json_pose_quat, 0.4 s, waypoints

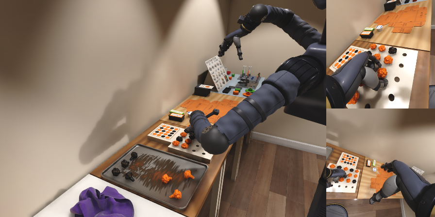R 440 34 476, 0 0 -100, 100 0 0, 96, tips 15 -12 123, 21 106 124, 4 106 125, -13 107 122, -28 104 102. L 468 171 50, -15 -31 -94, -91 42 1, 30, tips 15 -15 124, 15 -77 125, 6 -43 71, -10 -42 62, -22 -39 55. Base. Camera -187 1017 673, 69 -60 -40, -66 -75 1
{"right": {"position": [0.440, 0.034, 0.476], "rotation": [0.000, -0.707, -0.707, 0.000], "gripper": 0.096, "thumb": [0.015, -0.012, 0.123], "index": [0.021, 0.106, 0.124], "middle": [0.004, 0.106, 0.125], "ring": [-0.013, 0.107, 0.122], "little": [-0.028, 0.104, 0.102]}, "left": {"position": [0.468, 0.171, 0.050], "rotation": [0.150, 0.531, -0.829, 0.091], "gripper": 0.030, "thumb": [0.015, -0.015, 0.124], "index": [0.015, -0.077, 0.125], "middle": [0.006, -0.043, 0.071], "ring": [-0.010, -0.042, 0.062], "little": [-0.022, -0.039, 0.055]}, "base": [0.000, 0.000, 0.000]}

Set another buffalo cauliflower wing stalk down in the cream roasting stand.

{"left": {"position": [0.436, 0.232, 0.096], "rotation": [0.189, 0.454, -0.866, 0.093], "thumb": [0.015, -0.016, 0.124], "index": [0.015, -0.078, 0.125], "middle": [0.006, -0.043, 0.074], "ring": [-0.010, -0.042, 0.065], "little": [-0.022, -0.039, 0.058]}}
